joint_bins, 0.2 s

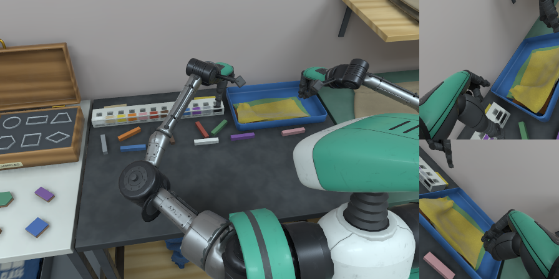R joints 112 49 -76 106 62 -67 44, 652 -120 919, 21 6 -97, 94 26 22, 0, tips 13 43 122, 22 50 126, 3 50 125, -13 51 122, -28 53 110. L joints 102 43 -60 87 77 -62 6, 704 130 931, 21 -14 -97, -80 55 -25, 64, tips 13 9 124, 20 -96 127, 5 -43 79, -9 -37 71, -19 -36 70. Torso joints 93. Base. Camera -141 343 1593, 69 -13 -72, -18 -98 1

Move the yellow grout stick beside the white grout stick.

128 128 128 128 128 128 128 0 128 128 128 128 128 128 128 128 128 128 128 128 128 128 128 128 128 128 128 128 128 128 188 128 128 128 126 126 127 128 128 126 128 128 128 127 127 127 128 128 128 128
